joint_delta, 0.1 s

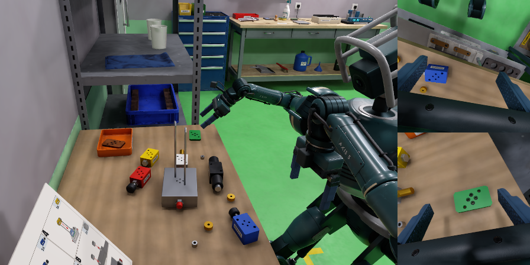R joints 125 123 -109 129 -115 69 24, 351 -524 89, 68 -20 -70, -28 -96 0, 103. L joints 104 32 -68 124 118 -106 98, 289 94 188, 0 0 -100, 0 100 0, 110. Torso joints 252. Base. Camera 735 556 646, -28 -83 -48, -95 30 3

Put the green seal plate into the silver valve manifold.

R488556532524529506449500 L499500499500498500500500
